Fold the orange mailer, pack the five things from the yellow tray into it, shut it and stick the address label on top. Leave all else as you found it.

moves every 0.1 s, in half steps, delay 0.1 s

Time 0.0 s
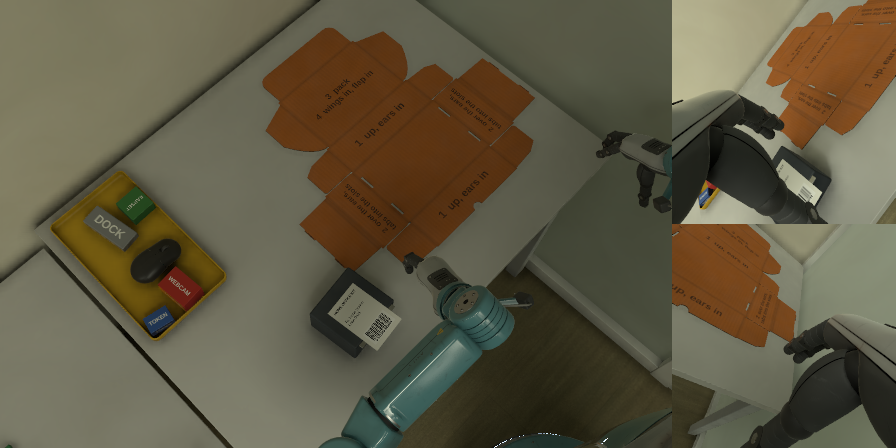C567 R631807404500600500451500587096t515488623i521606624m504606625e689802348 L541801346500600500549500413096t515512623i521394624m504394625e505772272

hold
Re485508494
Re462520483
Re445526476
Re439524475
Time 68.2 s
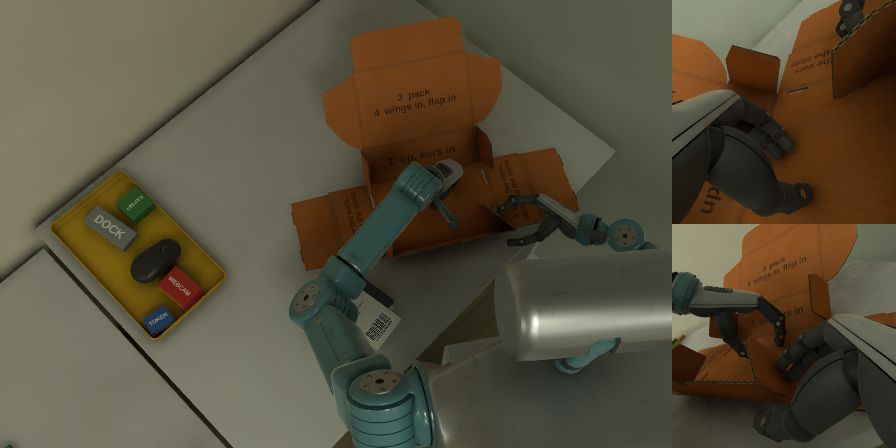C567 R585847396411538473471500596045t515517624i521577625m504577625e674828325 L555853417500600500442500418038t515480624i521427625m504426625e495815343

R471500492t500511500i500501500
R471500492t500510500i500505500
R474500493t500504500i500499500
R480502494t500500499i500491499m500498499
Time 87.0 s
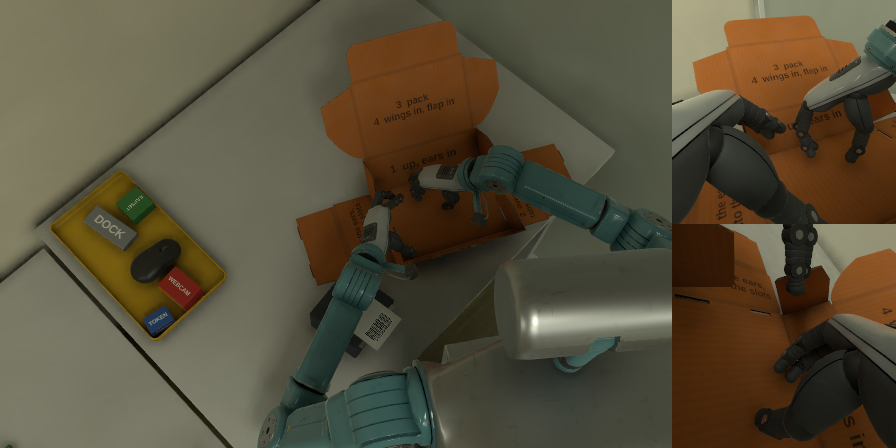C567 R549851413500600500411500545041t515519624i521575626m504575625e635810373 L531839395558575532522523405096t516512623i521399626m504394625e477829293

R477500493 L461500509500516500500
R475502492 L470500505500512500500
R477502493 L480500503
R480500494 L489488503500504500500
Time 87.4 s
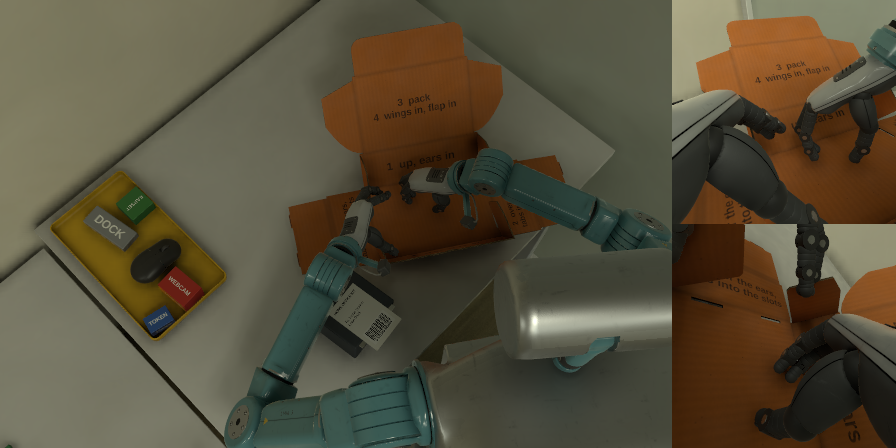C567 R544851412500600500411500545041t515519624i521575626m504575625e631810373 L525838396561575526514523404096t516512623i521399626m504394625e467821295

L497462505
R498500499 L494448508498500495500
L477450515494500481500
R500506500 L463464528489502465500
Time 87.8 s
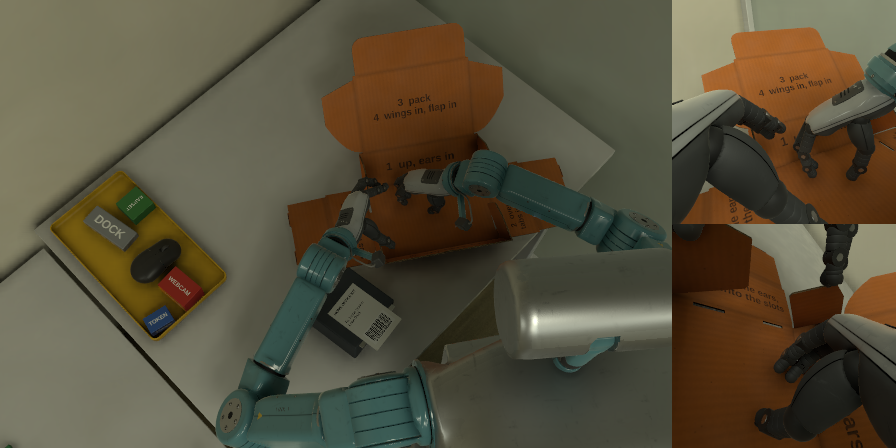C567 R542851411500600500411500545041t515519624i521575626m504575625e630810373 L522829398565572524514520403096t515512623i521399626m504394625e463818298

R500518500 L462480543484504449500
R500524500 L468496562480502438500
R500522500 L478506578478502433500
R501522498 L487508570484502444500
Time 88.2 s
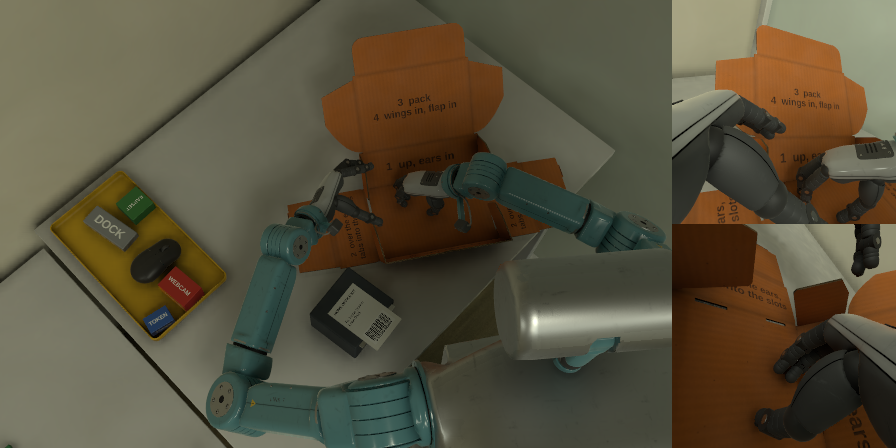C567 R542853411499600500411499545041t515518624i521573625m504575625e630811372 L516826410590541515516500401096t515512623i521399626m504394625e464816308

Rt501501501i500501500 L496504538492500471500
hold
Rt501502500i500499500m500499500
Rt501507499i500496499m500497499 L500504500500500500500
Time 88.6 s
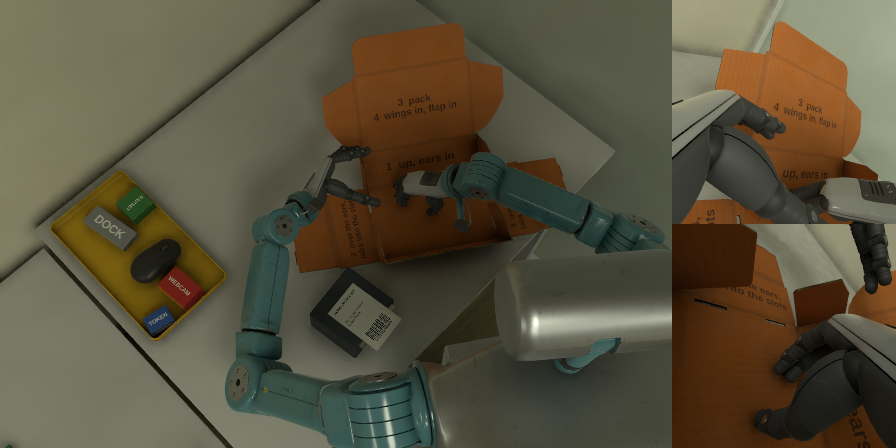C567 R542853411500600500411500545041t515518624i521573625m504575625e629811372 L516826414595530513516494401096t515512623i521399626m504394625e468818312

Rt501510498i500494499m500496499
Rt501510499i500495499
Rm500499500
Rt501506500i500498500
